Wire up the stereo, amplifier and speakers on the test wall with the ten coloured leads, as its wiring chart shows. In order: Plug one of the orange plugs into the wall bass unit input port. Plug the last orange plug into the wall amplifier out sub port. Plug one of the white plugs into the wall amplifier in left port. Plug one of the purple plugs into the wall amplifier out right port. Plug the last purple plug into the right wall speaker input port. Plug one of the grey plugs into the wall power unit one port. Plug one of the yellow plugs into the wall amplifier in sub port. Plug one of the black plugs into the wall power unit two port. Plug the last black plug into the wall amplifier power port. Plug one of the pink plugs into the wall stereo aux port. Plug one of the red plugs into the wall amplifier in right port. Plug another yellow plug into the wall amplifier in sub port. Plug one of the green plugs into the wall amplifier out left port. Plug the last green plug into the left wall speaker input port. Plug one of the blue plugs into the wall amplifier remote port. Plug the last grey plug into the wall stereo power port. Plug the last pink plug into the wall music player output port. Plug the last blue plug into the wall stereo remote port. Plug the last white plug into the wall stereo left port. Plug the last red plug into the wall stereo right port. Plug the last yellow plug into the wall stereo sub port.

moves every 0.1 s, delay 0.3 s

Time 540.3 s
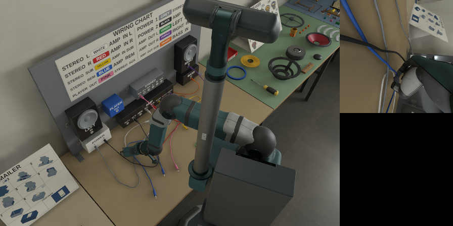C551 R444830457478571567405500469000t519545606i518559607m507544569e503706425

R492450505487509499500m500500497
R492445505486511499500m500501498
R493442505484513499500
R495442504483515499500m500501499
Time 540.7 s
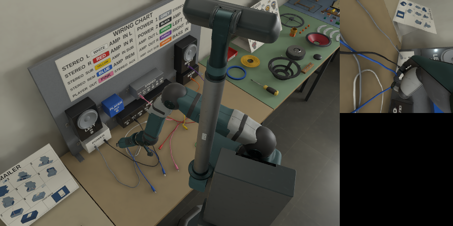C551 R441814458484580558403496478000t519545606i518560607m507544565e505691424

R497443503481517499500
R499446501480519499500
R501449500481520498500
R502451501481521498500
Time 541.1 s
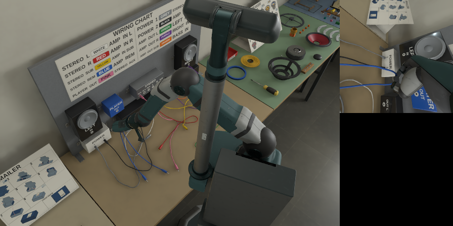C551 R439789459495592539400494500000t518545606i518559607m507545563e514670421

R503452501481521498500
R503453500482522497500
R503452500483522497500
R504453500484522497500
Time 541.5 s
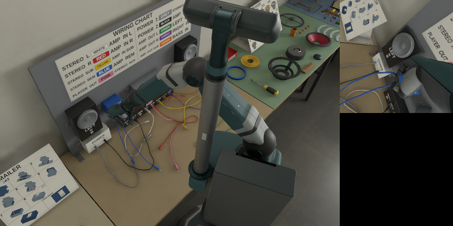C551 R440767458504599511405501531000t518545606i518559607m507545563e523656418

R507456500484523496500
R511460500485524496500
R519468500487524496500
R530478499488524496500
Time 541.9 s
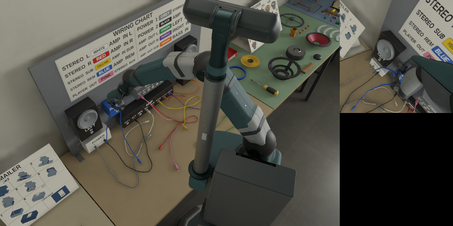C551 R442746457507598483421516559000t518545606i518559607m507545563e531648415

R541489499489525496500
R549497499490526496500
R554502500490526496500
R555504500491526495500
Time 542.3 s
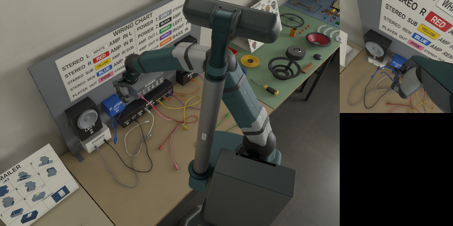C551 R452734455502593462448533579000t518545606i518559607m507545563e538642414

R555504500491526495500
R554504499492526495500
R553504499493526496500
R550503500493525496500
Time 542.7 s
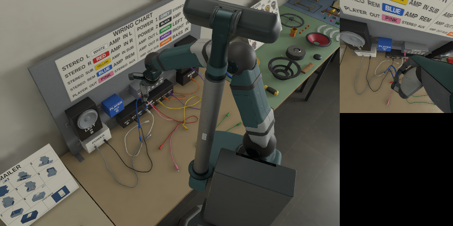C551 R475734454489586451485547587000t518545606i518559607m507545563e551635410

R546503500494523496500
R541503499494521496500
R535503499495518496500
R530502499496516497500
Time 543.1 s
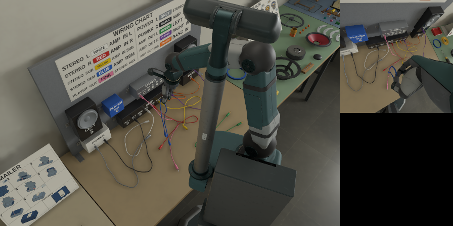C551 R496735453474582449521556580000t518545606i518559607m507545563e562631405

R525502499497514498500
R520501499498511498500
R515501500498508498500
R511501500498506499500
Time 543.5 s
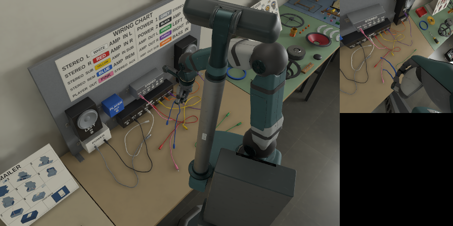C551 R510736453464580453544560567000t518545606i518559607m507545563e569629401

R506501500499503499500
hold
hold
hold
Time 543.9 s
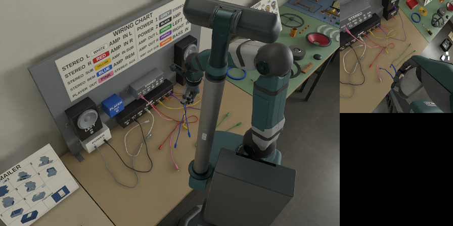C551 R516736453460580455553560560000t518545606i518560607m507545563e572628399

R501508502
R504517504
R505525507
R506531509
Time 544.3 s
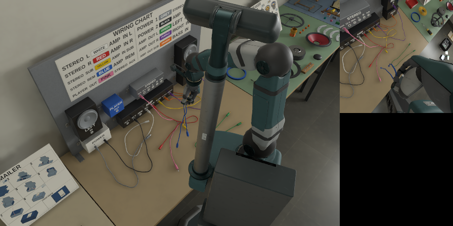C551 R516737453460580455553560560000t518545606i518560607m507545563e572628399

R509537511
R512540515502500501500
R516538521505500503500
R521534526507500504500
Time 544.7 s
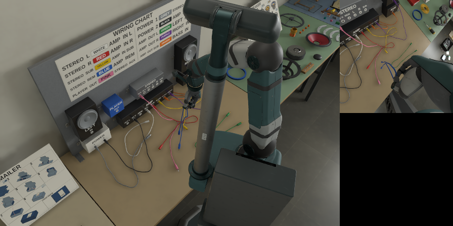C551 R519749456460580455553560560000t518545606i518559607m507545563e567630406

R524529530509500504500
R526527532511499504500
R526528532513500504500
R526529532514501504500
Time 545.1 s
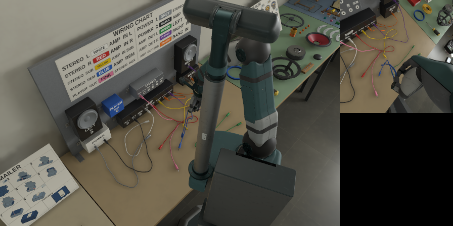C551 R526765466457581460551558564000t518545606i518559607m507545563e563634419

R526531531515502504500
R526532530515503503500
R525532530516504503500
R525532530516504503500
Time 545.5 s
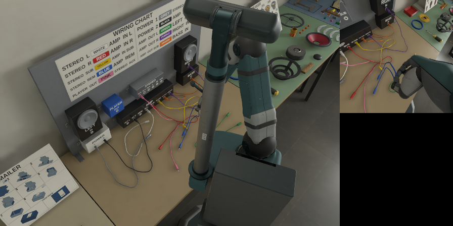C551 R536778480453584475548548574000t518545606i518559607m507545563e564640431

R525534528516505502500
R524535528517505502500
R523536527517506503500
R522537527517507503500
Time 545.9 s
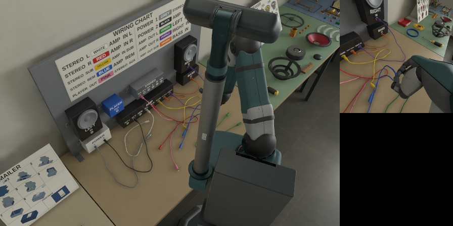C551 R545792493448586497550533580000t518545606i518559607m507545563e565651447

R522537526517507503500
R522536526516507503500
R521534525513506502500
R520531523510506502500
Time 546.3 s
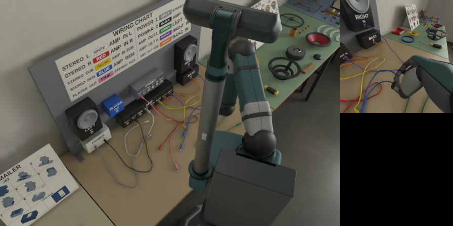C551 R554808506446581521556516581000t518545606i518559607m507545563e569672463

R519527521508506502500
R517523519506505501500
R513520515505503501500
R508518509504502500500
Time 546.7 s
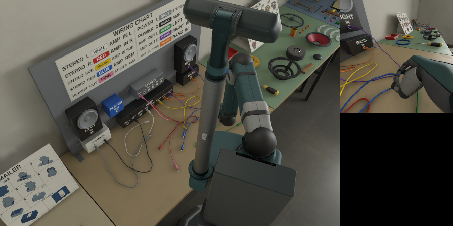C551 R562822517446574540563504578000t518545606i518559607m507545563e574694472

R503514502502501500500
R500510497
R499505497500500500500t500499499i500499499m500500502
Rt499488501i499506500m500499506
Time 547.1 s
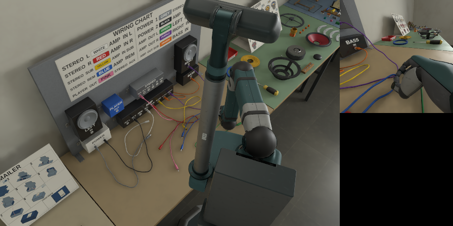C551 R566831522447571546566500575000t518545606i518559607m507545563e577707474

Rt499481500i499510501m500497509
Rt499480502i498510501m500499508
Ri499506501m500500506
Rt500495500
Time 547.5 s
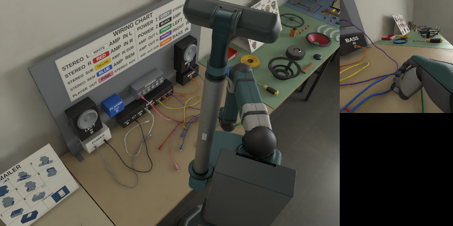C551 R566833522447571546565500576000t518539606i518562607m507544567e577710475

hold
hold
R500498500
R500496500
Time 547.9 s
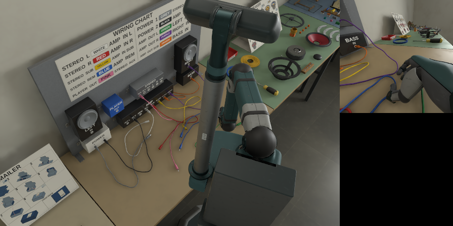C551 R566833522447571546565500576018t517524607i517570608m507543574e577710475

R500490500
R500483500
R500475500
R500471500
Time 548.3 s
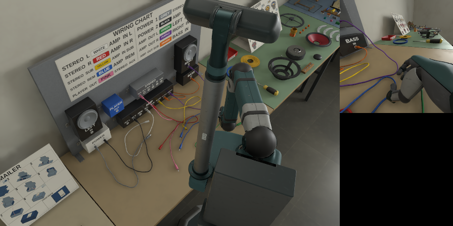C551 R566832522447571546566500576018t517524606i517570608m507543574e577709475

R500481500
R499494500
hold
hold
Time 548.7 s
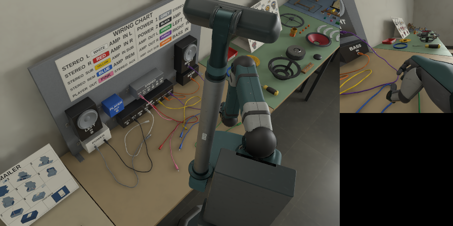C551 R566821522447571546566500575018t517524606i517570608m507543574e577699474

R490498494500496497500t501505500i501495500
R479497487499491494500
R471497483499487491500t500503500i500498500
R466497480499484489500t499501499i500498499m500500499
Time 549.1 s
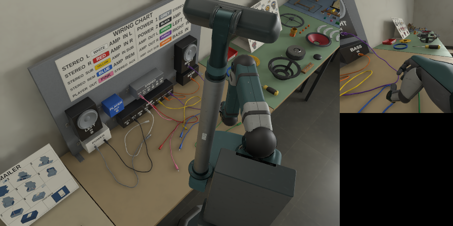C551 R566820521447571546565500576018t517524606i517570608m507543574e577697473

R459495476499481487500t500501500i500499500m499500500
R454495472499478486500t500499500i501497499
R451495471500476486500t500501500i500499500
R449495471500476486500
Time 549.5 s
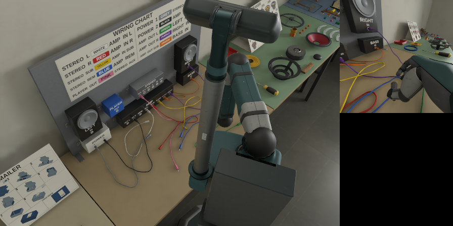C551 R553819513450580534547492588011t517528606i517566608m507543574e569694472

R449494471501475486500t500501500
R450495470501474486500
R450495470502474487500
R450495470503475488500
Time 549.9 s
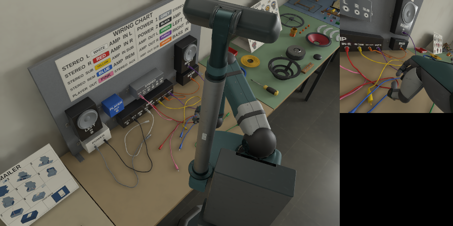C551 R533817500460590517510486598010t517529606i518565608m506543574e555688467

R450495470504474488500
R451496470504474488500
R451496469504474488500
R451495469505474489500
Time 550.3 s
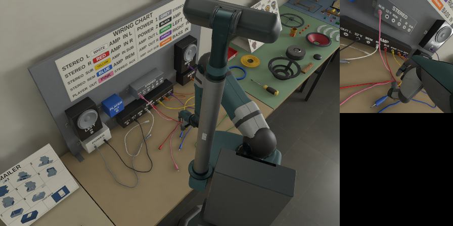C551 R512816487474596508469484594010t517529606i518565608m506543574e540683458

R450495468506474489500
R451496468506474490500
R451495468506475490500
R451495467507474490500
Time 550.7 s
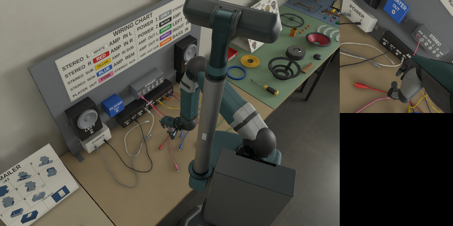C551 R493814475489599509433486573010t517529606i518565608m506543574e528678447

R454496468507475491500
R457497470506478492500
R460500472506480494500
R465505474505482495500
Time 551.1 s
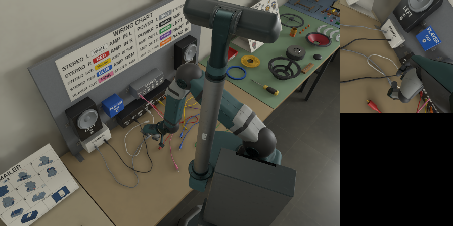C551 R472812462500598517409493540010t517529606i518565608m506543574e518676435

R473514480503488497500
R481521486501493499500
R488523490
R492519493500498501500
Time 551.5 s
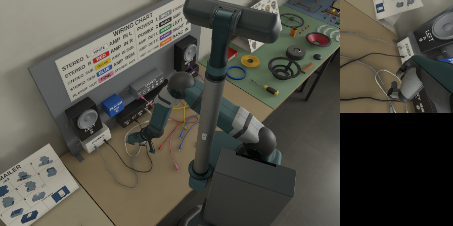C551 R456813452504596526401500512010t517529606i518565608m506543574e511678425

R495514495
R497509496
R498505498
R499502499
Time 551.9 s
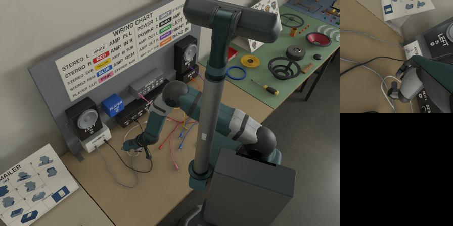C551 R451822448503596527400501507010t517529606i518565608m506543574e506687423

hold
hold
R500500500
hold
R500501499
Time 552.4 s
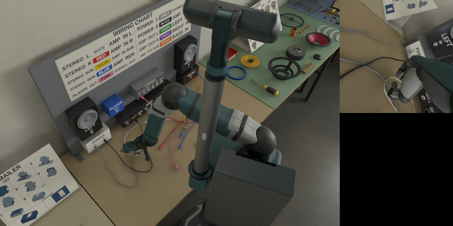C551 R451824447502596527400500507010t517529606i518565608m506543574e505689423

R499508494500499500500
R499515490499499500500
R499519492
R500518495
R500514497
R500511498
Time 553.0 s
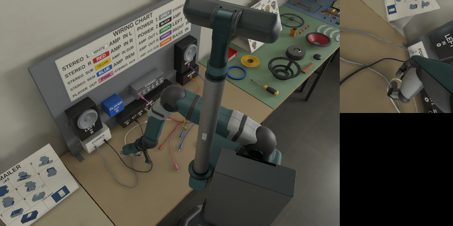C551 R450828445502596527400500506010t517529606i518565608m506543574e504693422

R500506499
hold
Rt500505500i500496501
R501501499500500500500
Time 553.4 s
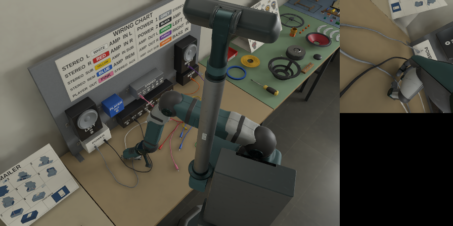C551 R450835444502597526400500506010t517529606i518564607m506543574e503699422

hold
Rt500502500i500495500
hold
Rt500502500i500495500
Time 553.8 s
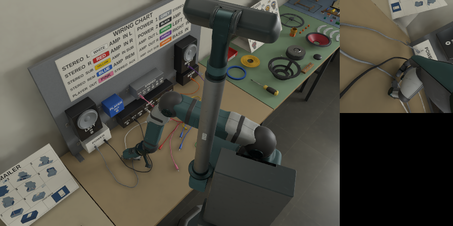C551 R450835444501597526400500506005t517532606i518562607m506543574e502699422

Rt500502500i500496501
Rt500502500i500496501
Rt500502500i500496500
Rt500503500i500495500
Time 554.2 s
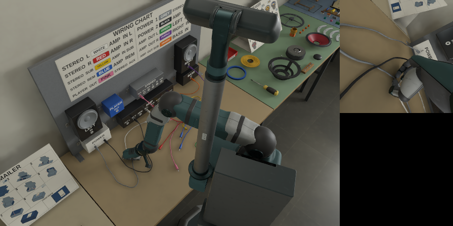C551 R450835444501597526400500506000t517535606i519557607m506543574e502699422

Rt500503500
Rt500504500i501496500
Rt500504500i501495499
Rt500505499
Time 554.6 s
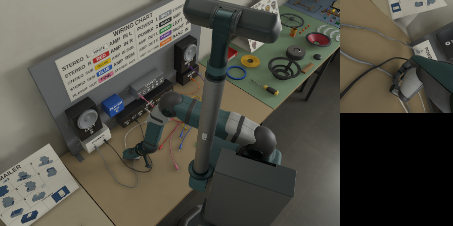C551 R450834444501597526400500506000t518538607i519553608m506543574e502699422

Rt500502498i500498498
Rt501505497i501495497m501501498
Rt501508495i501493495m501500497
Ri501492496m500500497
R501501500m500500497
R501496498m500500497
R501489496m500500497
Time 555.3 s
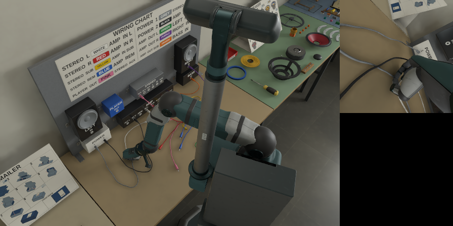C551 R450835444501597526400500506000t518539606i519553607m507543572e502699422

R499479496499501501500t500506497i501494497m500500497
R499473495498503502500t501504498i501496498m500500497
R499467495496505503500t500503498m500500497
R500461495495506503500m500501498
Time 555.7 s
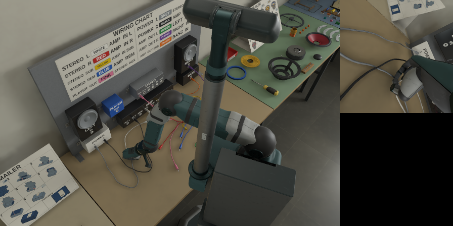C551 R450831442501597526400500506000t518539607i519552608m506544568e503696421

R500459495495507504500t500504498
R500459495495507504500t500505497
R500459495495507504500t500506497i500495497m500500499
R500459495494506503500i501494497
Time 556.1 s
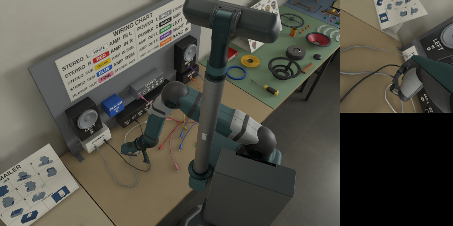C551 R449816440498598520401495514000t518538607i519552608m507544565e506684419

R500459493494507503500t500507496
R500461491493507505500m500501499
R502471484492508506500
R504483476489509507500
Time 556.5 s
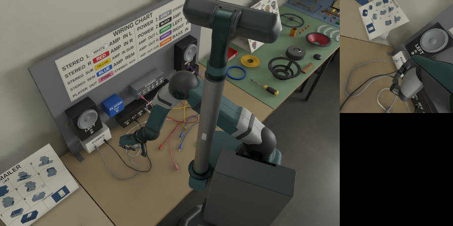C551 R449798437494599512403491525000t518539607i519552608m507544564e512668416

R505493472488510508500t500506497i500495497m500500499
R506499470487509508500t500504498i500497498m500499500
R506501468487509508500m500499501
R506502467486508508500m500499502
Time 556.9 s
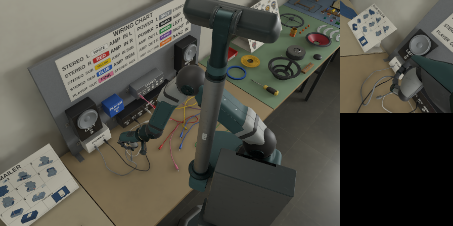C551 R450787429484599499409486539000t518539607i519552608m507545563e518658411

R506502468486508507500i501496498m500500502
R506502468486507507500
R507502467486507507500m500500501
R507503467485507507500m500500501
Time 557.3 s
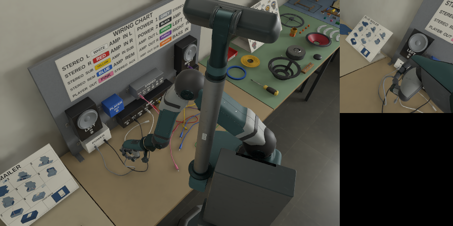C551 R452787415472594483417485553000t518539607i519552608m507544564e517658406

R507504470485507507500
R508508476485507506500
R511517492487509505500
R514527508490510504500
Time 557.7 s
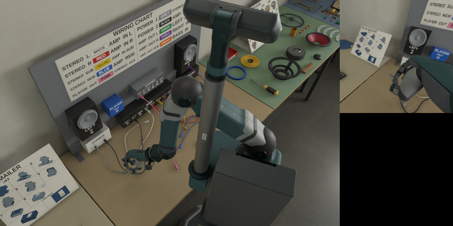C551 R455788400459585466425490565000t518539607i519552608m507544565e514660401

R515530518492511503500
R516530524494511503500
R517528528496510502500
R517524530498510502500
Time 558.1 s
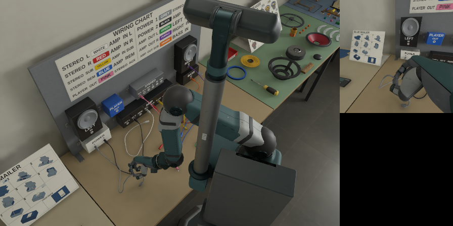C551 R459796399448575458435497576000t518539607i519552608m507544566e507669400

R518521532499510501500
R518520533500510500500
R518519534500509500500
R518519534500509500500
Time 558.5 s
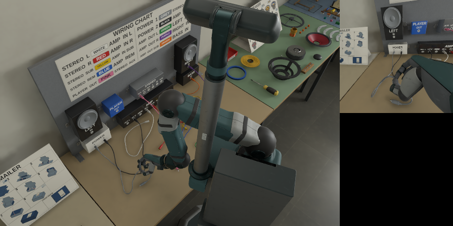C551 R466807411440571463448500585000t518539607i519552608m507544566e502684409

R517522532500509500500
R515524530500508500500
R511525526500507500500
R508525522500506500500
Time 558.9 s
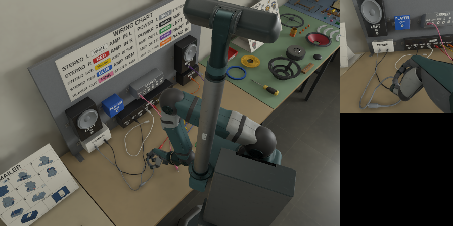C551 R473816425435571472460500592000t518539607i519552608m507544566e503694421

R507523518501505500500
R505519514501503499500
R504515511500503499500
R503511508i500497498
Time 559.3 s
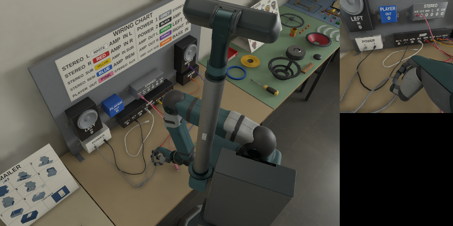C551 R478827436432570478470500595000t518539607i519552608m507544566e505705430

R502506505t500500499i500501499m500500502
Rt500493500i499510499m500499505
Rt499487501i498515499m500500505
Rt499487500i498513500m500501504
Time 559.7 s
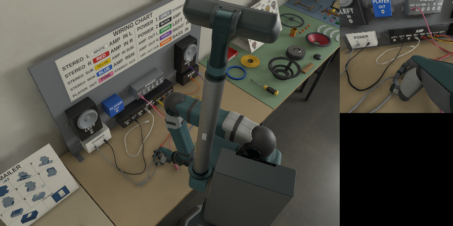C551 R479833440432571481473500596000t518539607i519553608m507544566e507712433

Rt499492499m500500504
hold
hold
R501499500
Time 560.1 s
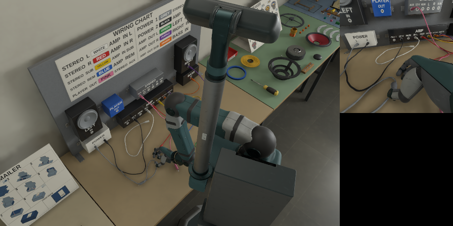C551 R479833440432571481473500596014t517526607i517567608m507544571e507712434

R501498500
R500495500
R500489500
R500483500
R500476500
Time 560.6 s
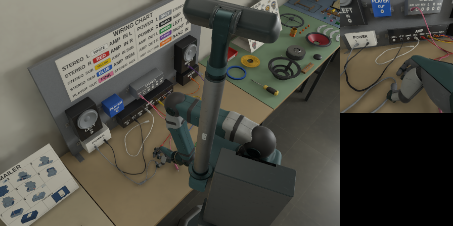C551 R479833440432571481473500596016t517525606i517568608m507544574e507712434

R499471500
R500480500
hold
hold
